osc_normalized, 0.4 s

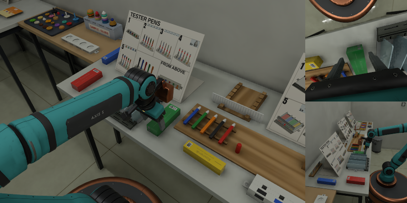R 342 96 55, 22 7 -97, -29 96 0, 74. Base. Camera 36 -437 734, 37 63 -68, 84 -54 -5

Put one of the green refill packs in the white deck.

[-0.004, -0.002, 0.012, -0.012, 0.043, 0.000, -0.34, 0.000, 0.000, 0.000]
